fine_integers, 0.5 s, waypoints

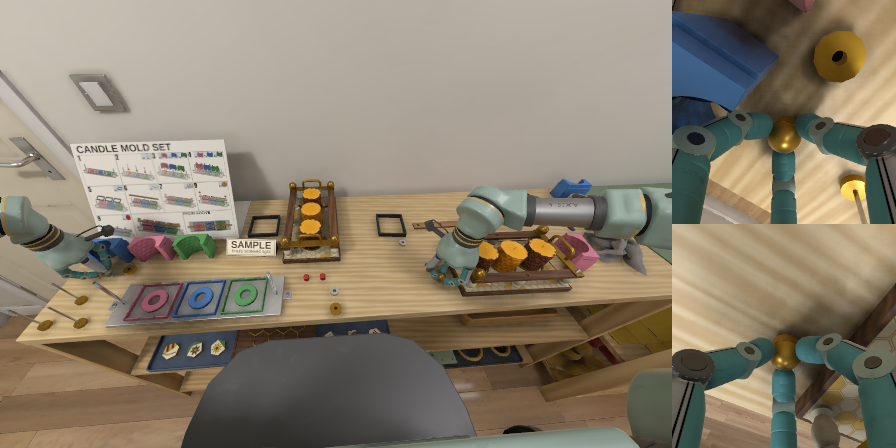R 415 -313 26, 0 1 -100, -2 -100 -1, 18, tips 0 -17 146, 16 9 146, -14 8 147. L 494 619 21, 13 2 -99, -44 -90 -8, 20, tips 0 18 146, 15 -9 146, -15 -9 146. Base. Head -4 45. Camera 106 -4 552, 70 -5 -71, -6 -100 0
41462,-31277,2593,-31355,286,-13,1771,0,-1661,14638,1581,929,14628,-1360,768,14653,49378,61879,2074,-30059,7011,-1964,1975,0,1805,14618,1548,-894,14627,-1517,-912,14596,0,0,0,-649,7858

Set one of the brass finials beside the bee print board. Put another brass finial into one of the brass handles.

41881,-31151,7545,-31370,-250,28,282,0,-961,14338,681,329,14128,-463,268,14154,49412,61873,7019,-30062,7011,-1960,500,0,1002,14294,545,-271,14101,-606,-319,14172,-3,-3,2,-642,7857
